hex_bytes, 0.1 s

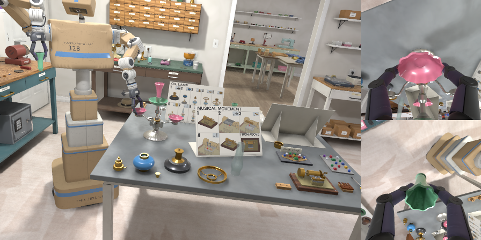R -792 334 1643, -1 100 0, 42 0 91, 23, tips 0 -20 145, 0 20 146. L -201 613 1674, 32 94 -9, 28 -1 96, 77, tips 0 48 146, 0 -46 147. Base. Camera 766, 4 36 93, 99 -10 0

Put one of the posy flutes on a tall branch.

8027FD801800800800EE28008008008008008007FB80680180080080081F800800800800800800800800800
